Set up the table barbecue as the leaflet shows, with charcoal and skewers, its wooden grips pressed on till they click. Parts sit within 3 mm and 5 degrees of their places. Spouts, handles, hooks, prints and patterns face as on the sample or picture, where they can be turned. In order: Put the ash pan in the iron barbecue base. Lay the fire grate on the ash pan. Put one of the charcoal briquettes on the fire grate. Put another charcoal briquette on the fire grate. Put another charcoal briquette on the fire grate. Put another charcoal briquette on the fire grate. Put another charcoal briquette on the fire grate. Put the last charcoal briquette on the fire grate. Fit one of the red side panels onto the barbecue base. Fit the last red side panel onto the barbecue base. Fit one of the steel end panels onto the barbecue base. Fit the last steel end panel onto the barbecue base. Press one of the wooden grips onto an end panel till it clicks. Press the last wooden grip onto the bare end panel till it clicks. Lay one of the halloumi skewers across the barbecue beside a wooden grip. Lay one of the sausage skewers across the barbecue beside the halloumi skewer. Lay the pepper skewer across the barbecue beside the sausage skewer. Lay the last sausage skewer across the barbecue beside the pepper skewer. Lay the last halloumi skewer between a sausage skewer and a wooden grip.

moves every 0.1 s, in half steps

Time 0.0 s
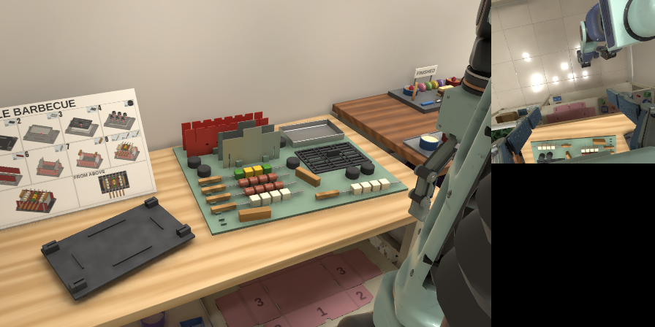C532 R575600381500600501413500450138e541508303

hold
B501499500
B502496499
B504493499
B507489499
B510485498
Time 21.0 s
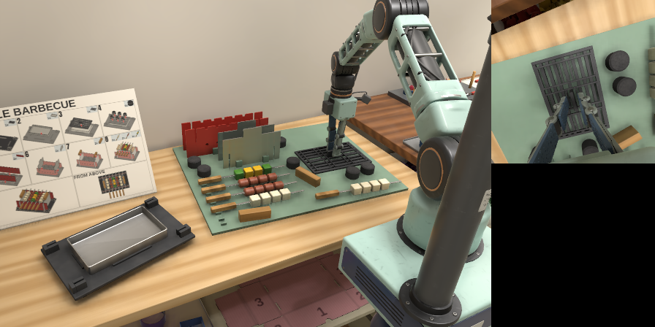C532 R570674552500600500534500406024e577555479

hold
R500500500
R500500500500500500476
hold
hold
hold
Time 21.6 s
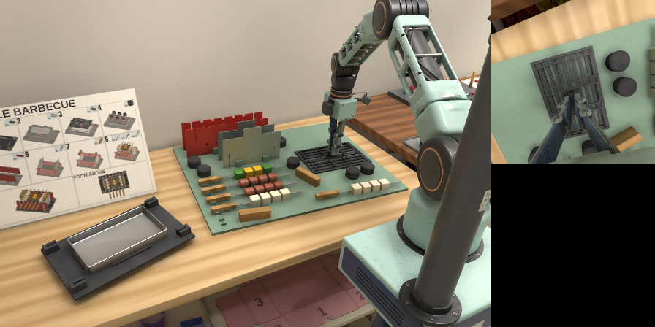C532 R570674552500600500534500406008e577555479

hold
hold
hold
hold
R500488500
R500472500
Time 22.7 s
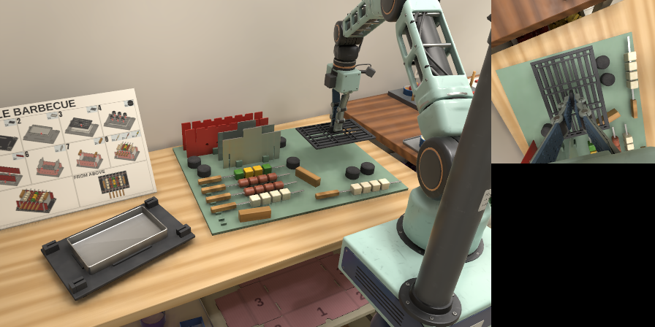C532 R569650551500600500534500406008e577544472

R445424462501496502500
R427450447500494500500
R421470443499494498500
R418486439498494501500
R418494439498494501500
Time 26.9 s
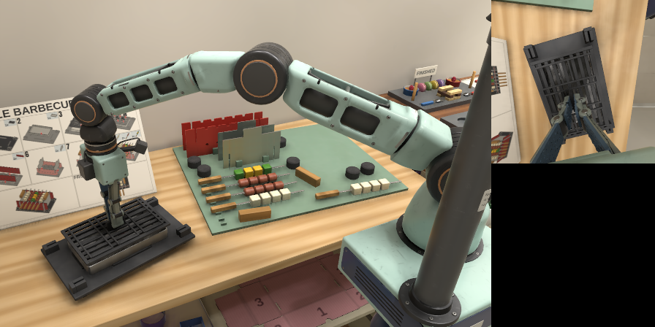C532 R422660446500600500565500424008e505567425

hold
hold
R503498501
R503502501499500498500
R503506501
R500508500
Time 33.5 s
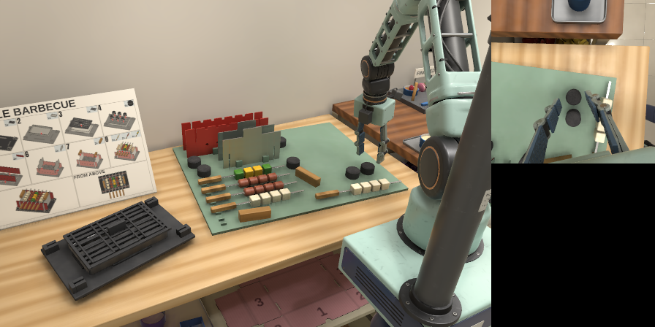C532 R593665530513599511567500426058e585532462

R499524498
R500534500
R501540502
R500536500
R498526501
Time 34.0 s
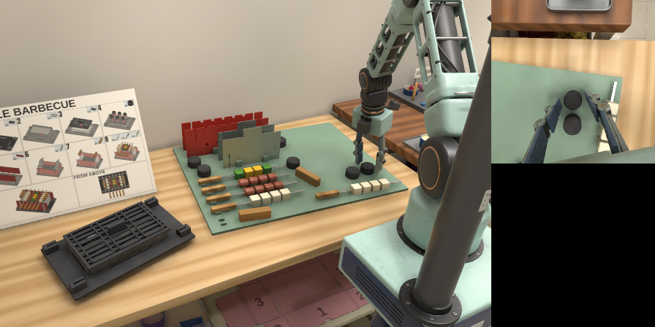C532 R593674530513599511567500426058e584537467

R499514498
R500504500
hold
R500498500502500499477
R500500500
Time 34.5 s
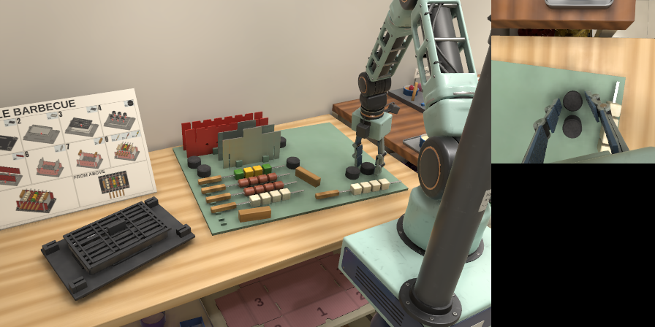C532 R593676530513598512567500426055e583538467

hold
hold
hold
hold
R500500500500500500492
hold
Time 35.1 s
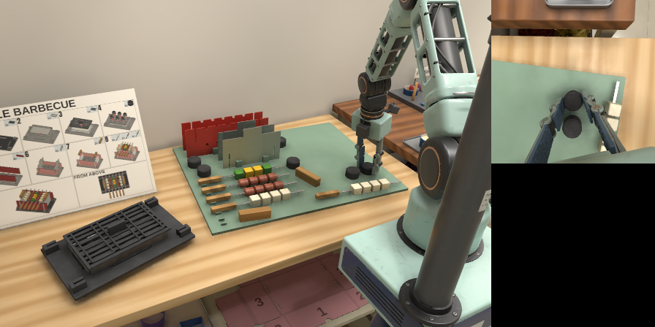C532 R593676530513598512567500426041e583538467

hold
hold
hold
R500488500
R500472500
R497446499e499472473
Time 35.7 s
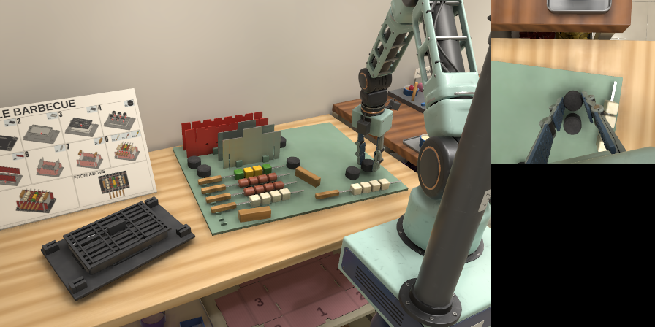C532 R593673530513598512567500426041e584536466

R490428497498498501500e495462461
R461434484498492501500e485460456
R428452470500488500500e473464459
R412470460499484498500
R405480458500482500500
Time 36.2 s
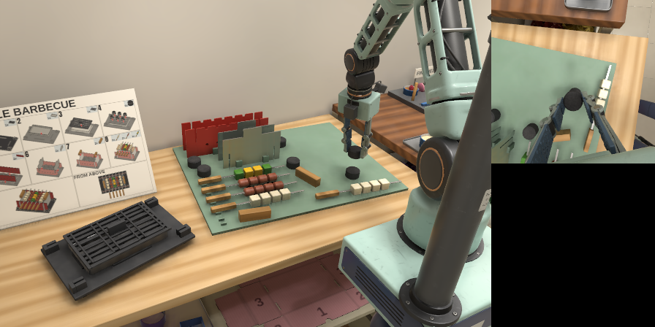C532 R579658524512598513574500432041e578526454

R405490458498482501500
R405494458498482501500
R405496458500482500500
R405496458500482500500
R407496458498482501500
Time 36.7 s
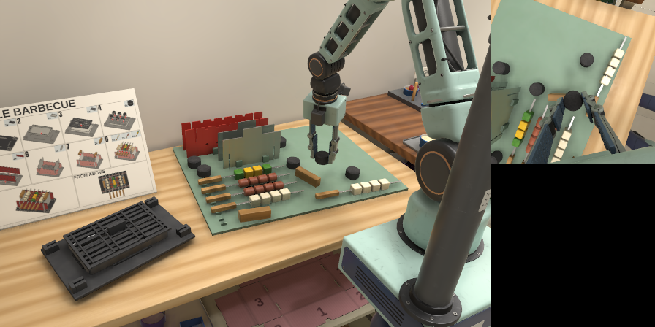C532 R550656511510598515585500448041e569522447

R406496460498482501500
R408496460500482500500
R405496458501482502500
R405496458499482503500
R408496460498484501500
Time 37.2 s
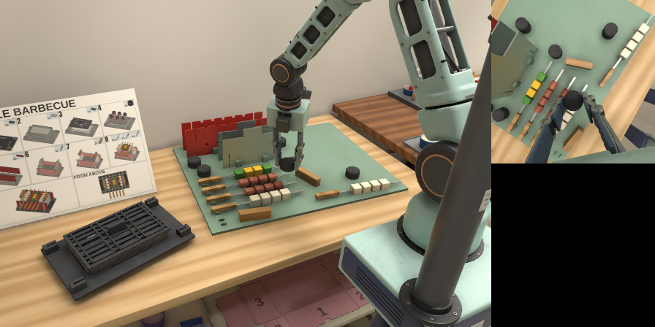C532 R524655500507598516593500463041e560522443

R405498458500482500500e458508483
R405498458500482500500
R405496458501482502500
R406496460501482502500
R405496458498482501500
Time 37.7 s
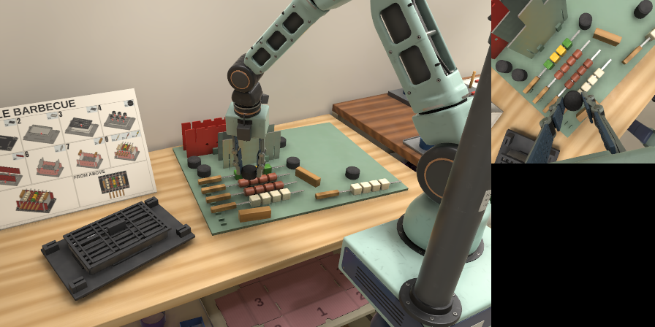C532 R498654488504598517598500479041e549525439

R405496458498482501500
R407498458501482502500
R407498458501482502500
R405496458501482502500
R403496459501482502500
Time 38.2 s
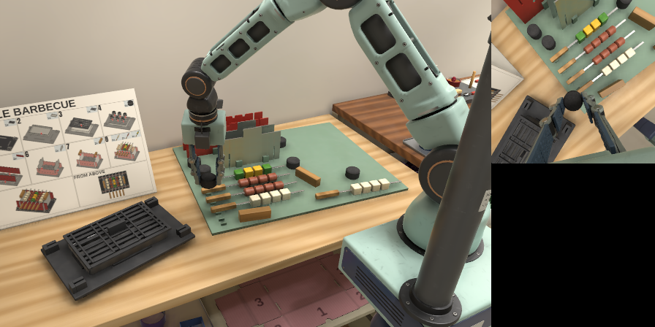C532 R472653477501598517600500496041e538531437

R405496458500482500500
R405496458500482500500
R406498460501482502500
R407498458501482502500
R407498458501482502500
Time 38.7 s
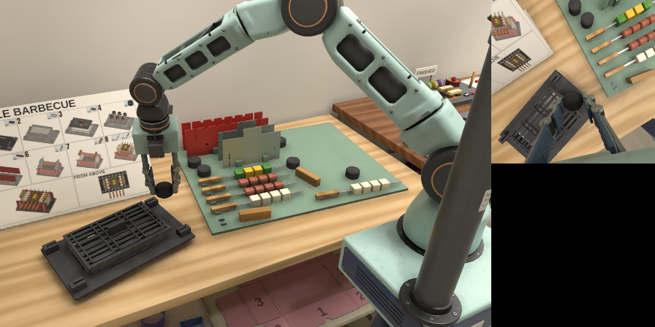C532 R448652466499598517599499511041e524542435

R405500458501482502500e444552479
R405506458501482502500
R405510458501482502500
R414520464501484502500
R428528470499488503500
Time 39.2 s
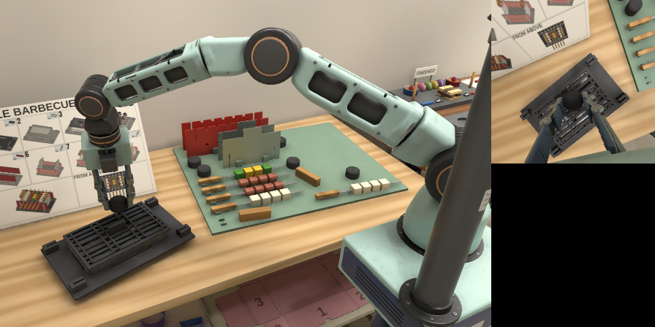C532 R421655454496599517596499529041e509561429

R456530481499492503500
R481524494501496502500
R496512499
R500504500
hold
hold
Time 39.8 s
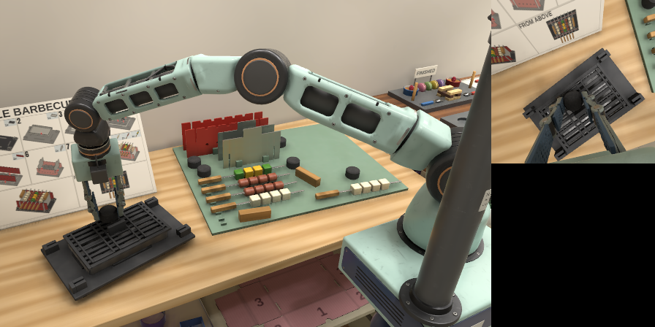C532 R417659452494598517595500531041e505569427

hold
R500506500
R500512500
R498516501
R500516500
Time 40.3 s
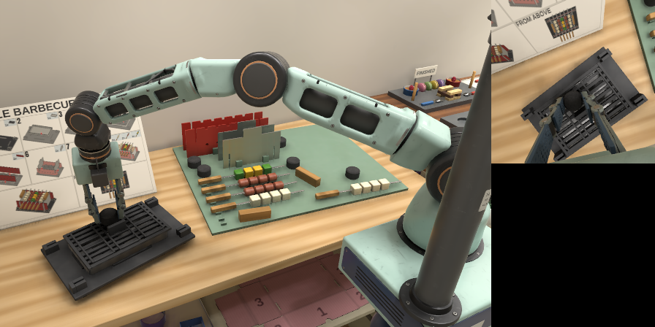C532 R417662452495598517595500531041e504570427

R500514500
R500510500500500500510
hold
hold
hold
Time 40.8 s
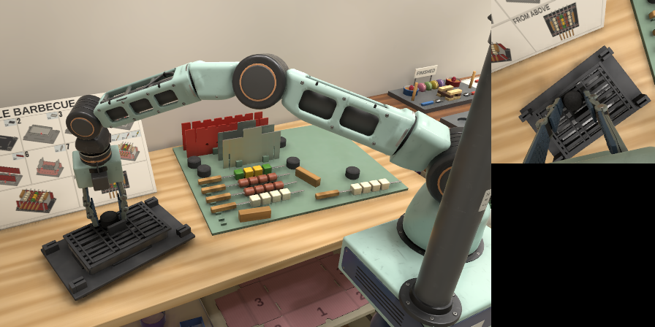C532 R417664452494598517595500531051e504571427

hold
hold
R500488500
R502472499
R508448504500502500500
R520438508500506500507
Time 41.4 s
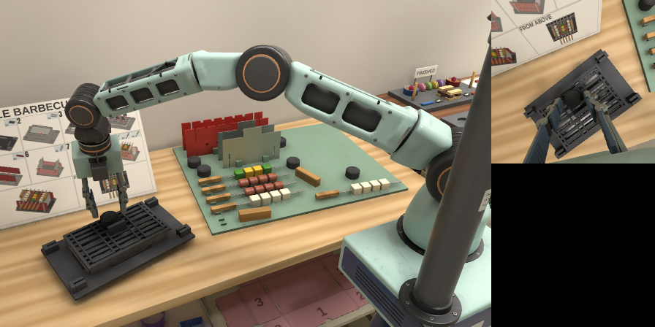C532 R418656453494598517595500530051e505567427

R552454522498514501500
R584480537498522501500
R596496545496526501500
R597502541496526501500
R596508539496526499500
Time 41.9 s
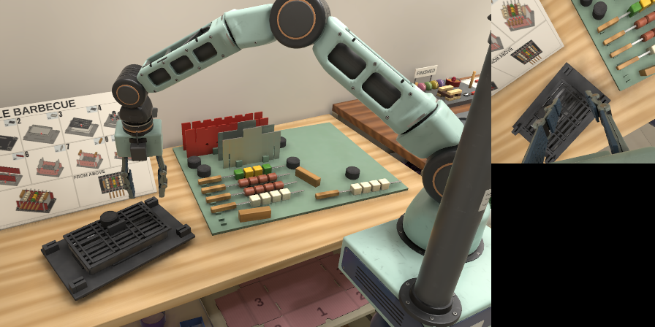C532 R441652463496599515600503509058e520546433

R595508542496526499500
R595508543496526499500
R597508543497526499500
R597508543497526499500
R595508542496526501500
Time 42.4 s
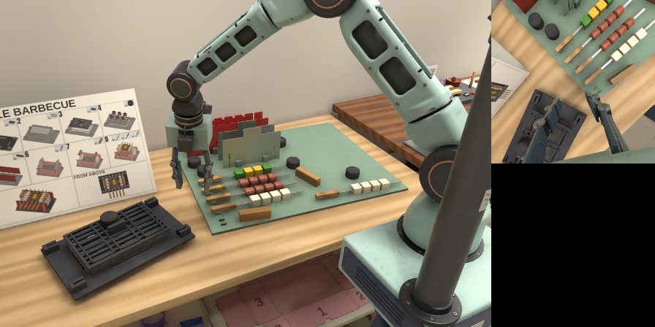C532 R465654474499599513599503486058e533535438

R597510543496526501500
R597510541497526499500
R594508540497526499500e536480507
R595508543496526501500e539482508
R595508542496526501500e541486514
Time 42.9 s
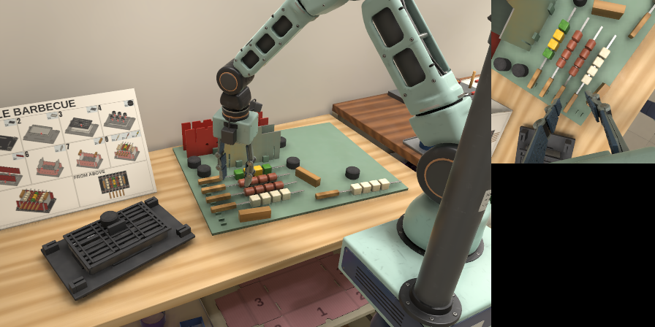C532 R494657487500599510591504460058e546528441

R599510542496526499500e540488518
R597508543497526499500
R597510543498526501500
R595510543496526501500
R595508542496526501500
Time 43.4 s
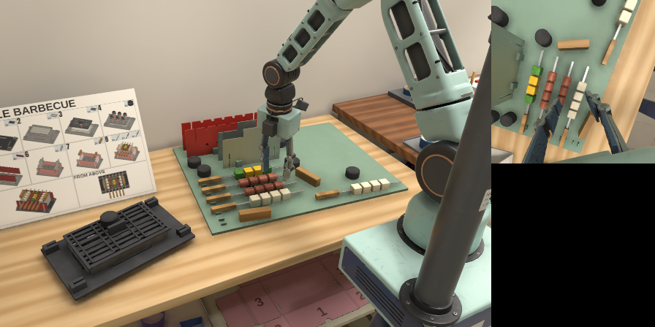C532 R519659497501600507580504440058e557526447

R593508542498526501500
R595508542497526499500
R597510543496526499500
R595510542496526501500
R597510541498526501500
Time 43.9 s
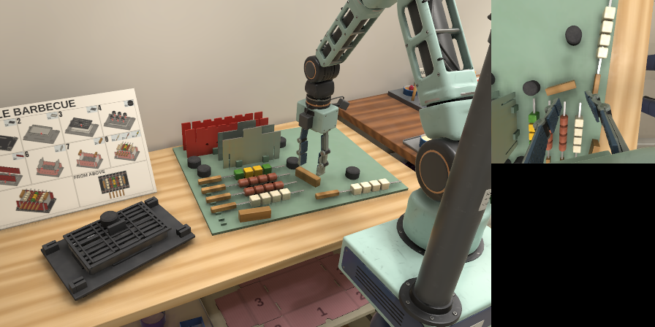C532 R548662510501600503560502420058e569527453

R597508543498526501500
R595508543498526501500
R595510542498526501500
R588510540498524501500
R580508536498522501500e527518523
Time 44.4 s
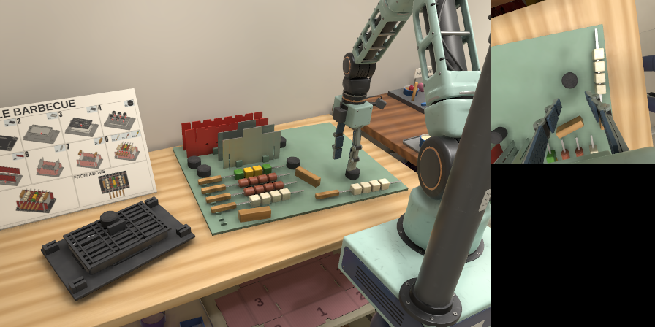C532 R573665521500600501540501408058e581531460

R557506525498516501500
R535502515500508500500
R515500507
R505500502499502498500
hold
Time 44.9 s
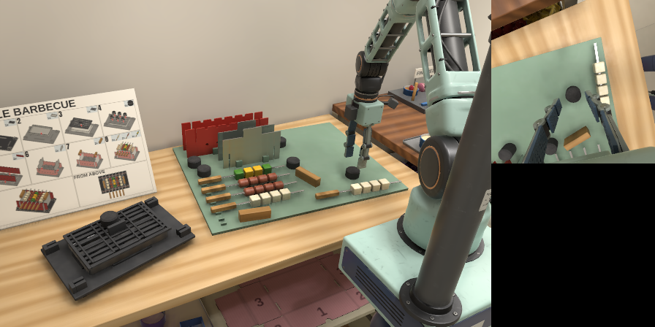C532 R580665524500600500534500406058e584533463

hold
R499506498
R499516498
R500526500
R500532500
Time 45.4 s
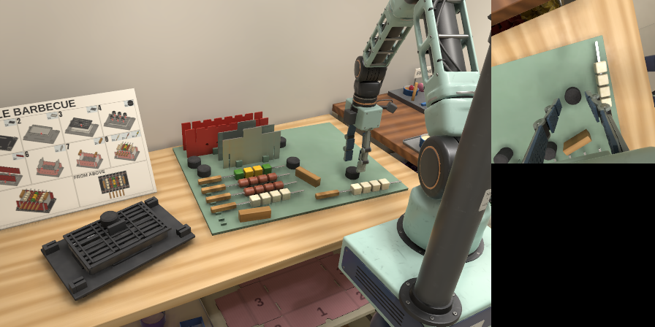C532 R580669524500600500534499406058e583534465

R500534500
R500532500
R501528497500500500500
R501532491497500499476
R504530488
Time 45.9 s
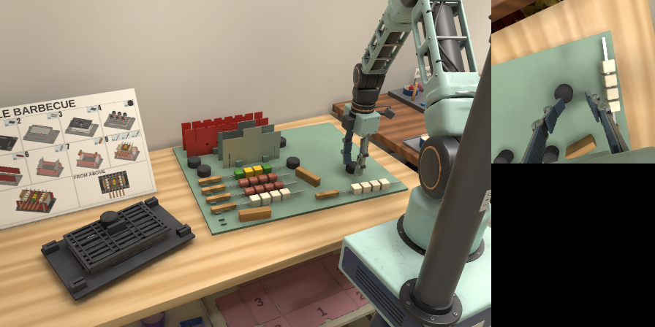C532 R580673526500600504534503406054e583537467

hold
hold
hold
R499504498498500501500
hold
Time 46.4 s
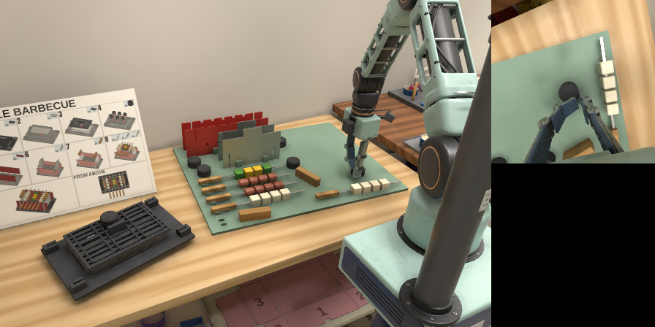C532 R580676525500600501534500406030e583538468

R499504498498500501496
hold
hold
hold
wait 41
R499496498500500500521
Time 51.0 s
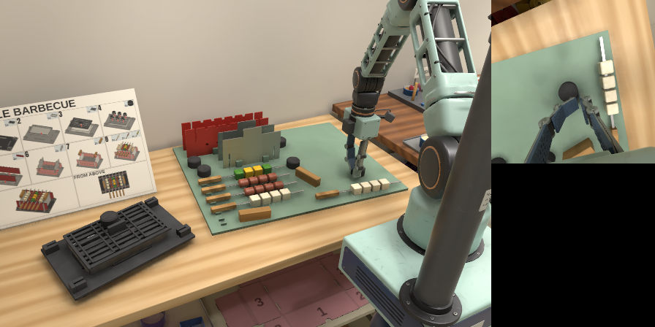C532 R580676524500600500534500406028e583538468

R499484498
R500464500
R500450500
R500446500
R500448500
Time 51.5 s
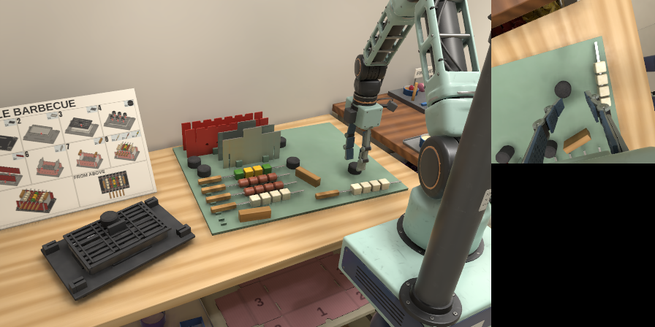C532 R580666524500600500534500406056e584533463

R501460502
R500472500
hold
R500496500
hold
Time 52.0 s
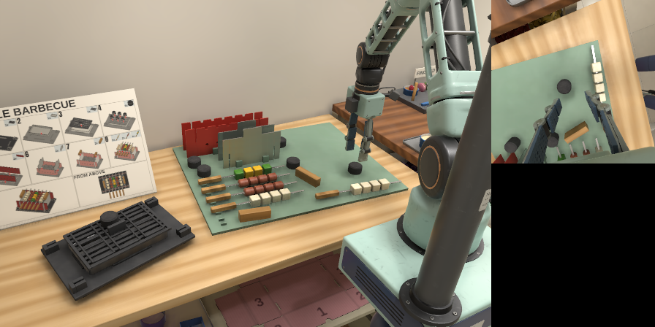C532 R580659524500600500534500406057e584530460

hold
R503506508500496500500
R507514514500490500500
R512522521500482500500
R514526527500476500500
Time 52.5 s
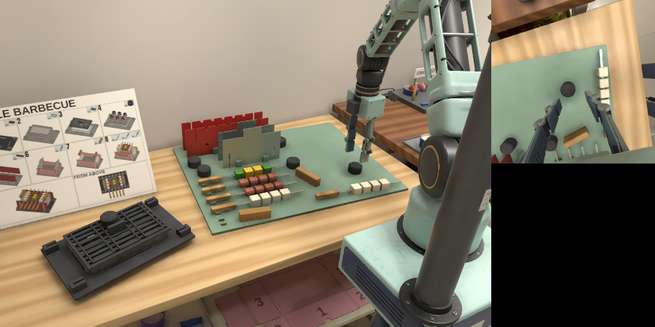C532 R582662527501600500541500409057e585532463

R511522526501480502500
R508514518501488502500
R504506507500494500500
hold
hold
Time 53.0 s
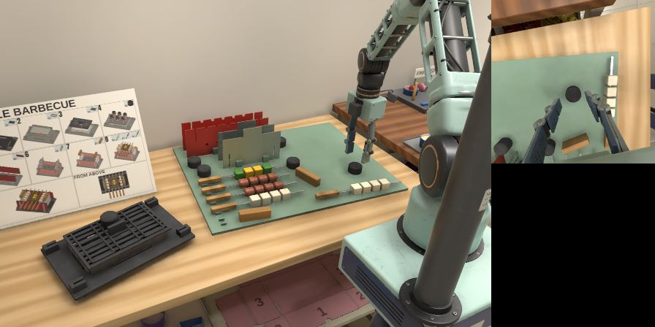C532 R583665531500600500551500414057e588536466

hold
R500508500
R500516500
R500526500
R500532500
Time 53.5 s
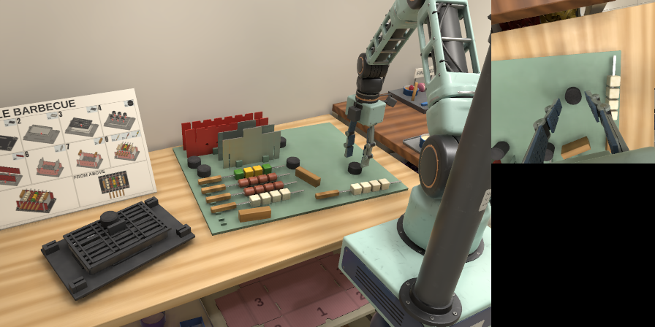C532 R583669531500600500551500414057e588538468

R499534498
R500530500
R500524500
R500516500
R500508500
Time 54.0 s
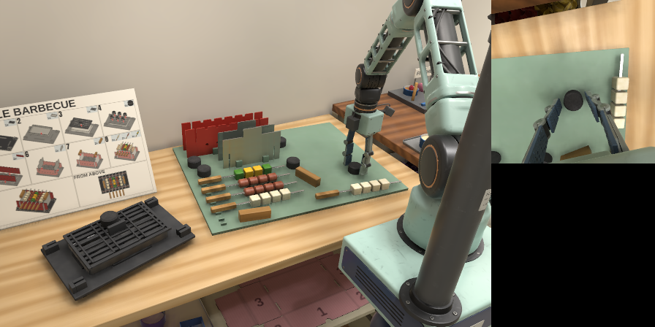C532 R583676531500600500551500414057e588542471

hold
hold
R500500500500500500477
hold
hold
hold
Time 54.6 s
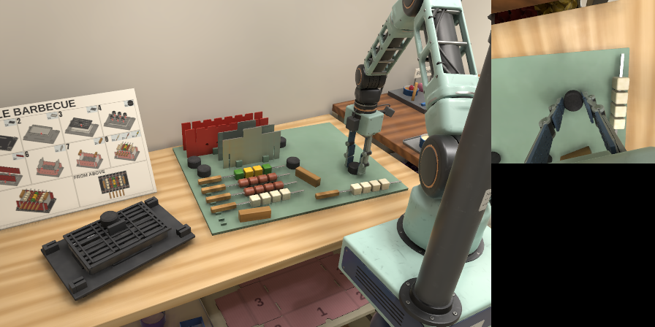C532 R583676531500600500551500414041e588542471

hold
hold
R500500500500500500492
hold
hold
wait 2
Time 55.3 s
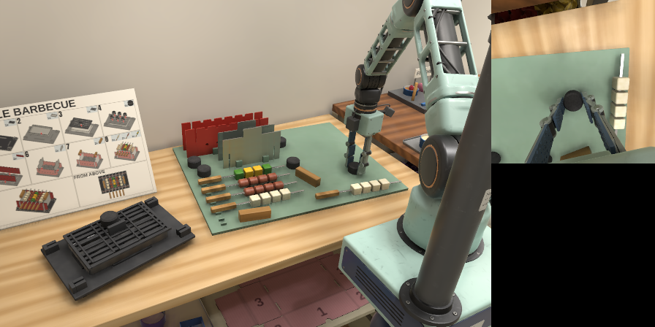C532 R583676531500600500551500414040e588542471

R500488500
R497472499
R480456492
R460450482
R433458470500502500500e459466466
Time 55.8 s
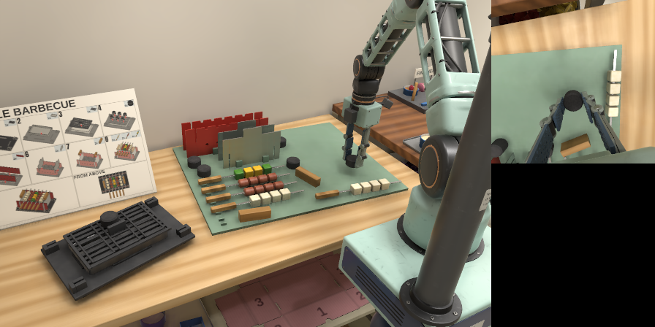C532 R579668529500600500551500414040e586537467

R412474460500504500500
R403484457499504498500
R405486458500504500500
R403488459498504501500
R403490459498504501500
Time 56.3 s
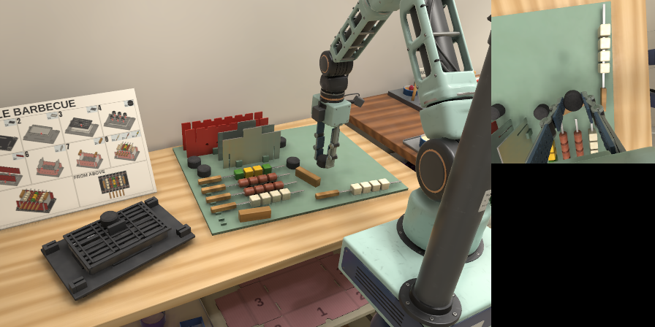C532 R556663519500600501547500412040e572530458

R403492457500504500500
R405492458500504500500
R403490457499504503500
R403492459499504503500
R403490457500504500500
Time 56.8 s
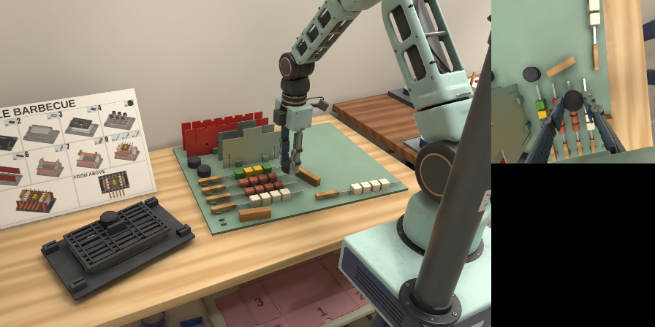C532 R526660506500600500544500410040e559529452

R403492457500504500500
R401492458
R404492461500502500500e450508477
R403490459500504500500e449510475
R403490457501504502500e452512478
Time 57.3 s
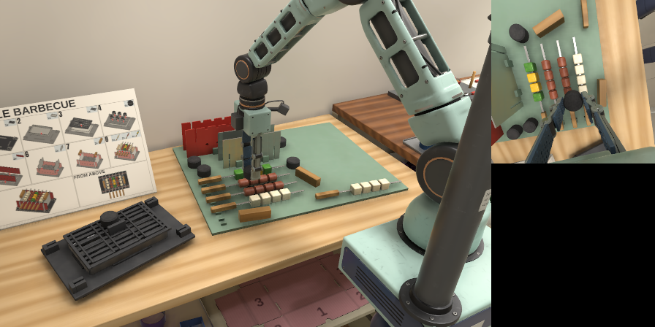C532 R499657494501600500540500409040e546531446

R403492457501504502500
R403492459501504502500
R403492457498504501500
R403490457500504500500
R403492459501504502500
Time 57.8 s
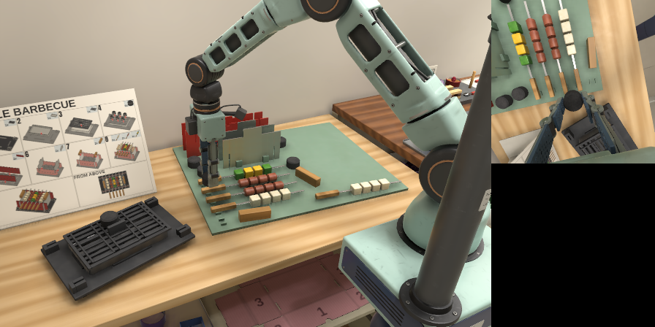C532 R472655482501600500537500407040e532537440

R403492459501504502500
R403494457
R401494458501504502500
R402498460
R403504459501504502500
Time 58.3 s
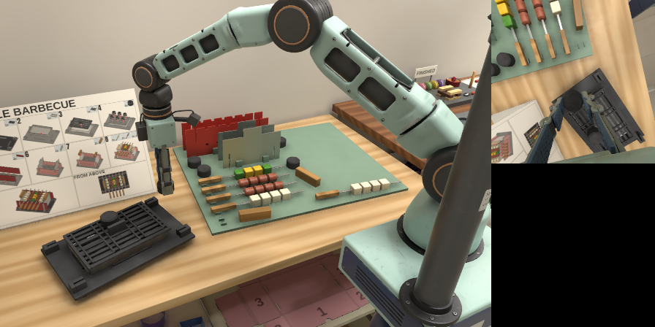C532 R445653471500600500534500406040e518549436

R410516461
R423524467501502502500
R451526481
R478524493
R496514499499502503500
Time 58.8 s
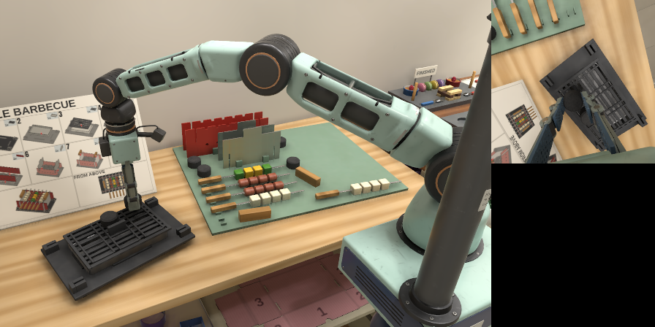C532 R429659463500600500532500405040e508566432

R500506500
R501500502500500500500
hold
R500500500
R500506500
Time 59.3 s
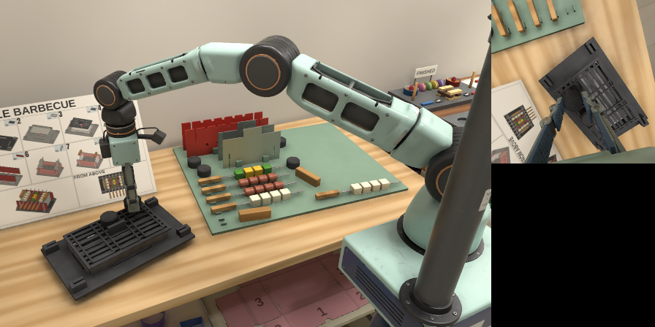C532 R429660463500600500531500405040e508566433

R500512500
R502516499
R502516499
R500514500
R498510501500500500510
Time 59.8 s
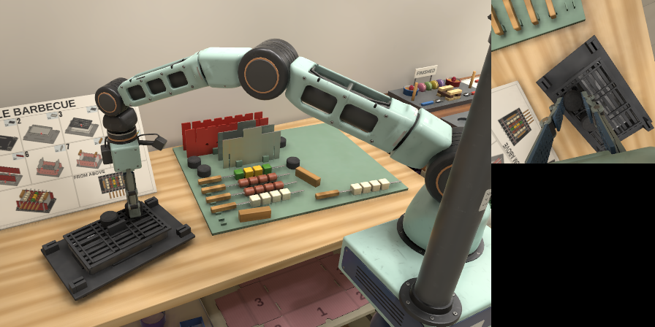C532 R429664463500600500531500405040e507568433

R500506500
hold
hold
hold
hold
R500486500
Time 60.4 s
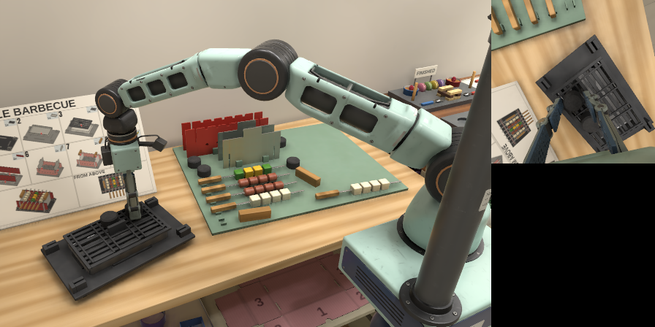C532 R429664463500600500531500405051e507568433

R503472501
R513460514
R530456532499502503507
R551460550499506504500
R564468563499508504500
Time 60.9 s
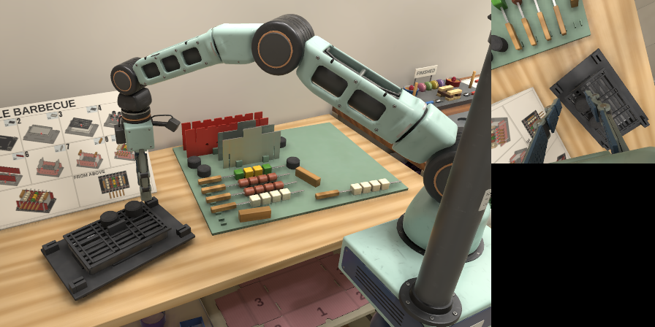C532 R437654472497600500528501404058e513558436

R568472570498506505500
R570474573498506507500e550452527
R569474571500508506500
R570474569499508504500
R570474569499508504500
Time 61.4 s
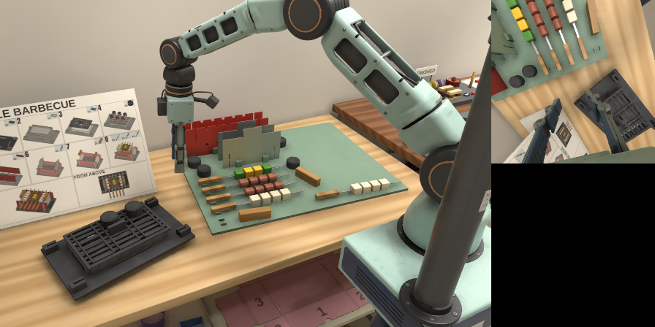C532 R457647491491600499522501402058e527545443

R572474573499508504500
R569474571498506505500
R569474571498506505500
R571476571500508506500
R569474571500508506500
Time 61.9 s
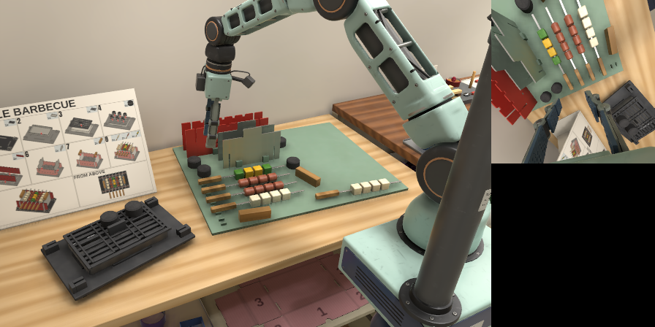C532 R476639511485599499515502401058e541538451

R569474571499508504500
R570474573499508504500
R568474570500506506500
R571474571500506506500
R569476571500508506500
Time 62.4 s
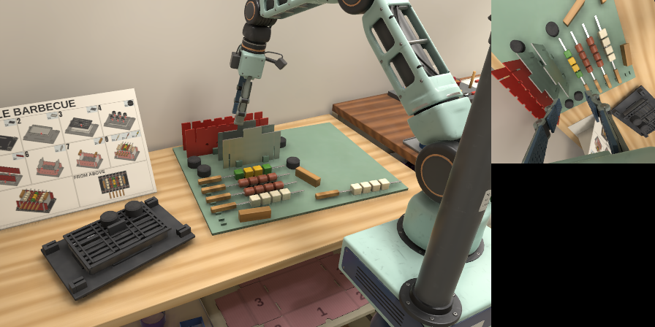C532 R494633529480598500509502400058e553538459

R569476571498508505500
R570476573499508504500
R570480573500508506500
R570488573500506506500
R570500575500506506500
